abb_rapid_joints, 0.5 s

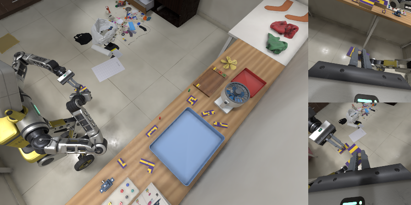R joints 66 42 -31 129 -97 87 18, 401 -81 215, 43 63 -64, 83 -56 0, 10. L joints 78 63 -73 129 -74 44 -20, 374 61 125, 17 -81 -56, -98 -20 -1, 10. Torso joints 244. Base. Camera 411 -727 1090, 28 30 -91, 74 -67 1
T_ROB_R: MoveAbsJ [65.5,42.3,-31.3,128.6,-96.9,86.6,18.2], vmax, fine, tool0;
T_ROB_R: g_MoveTo 10.2;
T_ROB_L: MoveAbsJ [77.5,63.1,-72.8,128.7,-74.4,44.1,-19.9], vmax, fine, tool0;
T_ROB_L: g_MoveTo 10.5;
Set_torso [244.2];
Set_base [0.0,0.0,0.0];

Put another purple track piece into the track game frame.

T_ROB_R: MoveAbsJ [65.5,42.3,-31.3,128.5,-96.9,86.5,18.1], vmax, fine, tool0;
T_ROB_R: g_MoveTo 0.0;
T_ROB_L: MoveAbsJ [77.5,63.1,-72.8,128.6,-74.3,44.1,-20.0], vmax, fine, tool0;
T_ROB_L: g_MoveTo 0.3;
Set_base [104.3,0.1,0.2];
